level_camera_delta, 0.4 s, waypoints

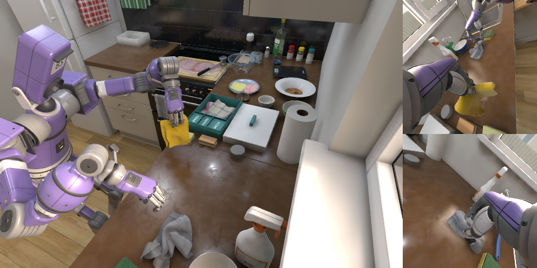R -184 619 395, 9 100 -2, 98 -9 -20, 29, tips 15 25 125, 21 69 125, 4 69 125, -13 69 122. L -134 565 714, 0 100 -1, -23 1 97, 0, tips 16 -39 126, 22 -52 126, 7 -50 126, -13 -47 122. Base. Camera 754, -3 66 75, 100 5 0

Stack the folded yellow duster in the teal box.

R503502499500500500500t500499500i500501500m500501501r500500500 L503502499500500500500t504456476i496526487m498513492r500500500 B576500500
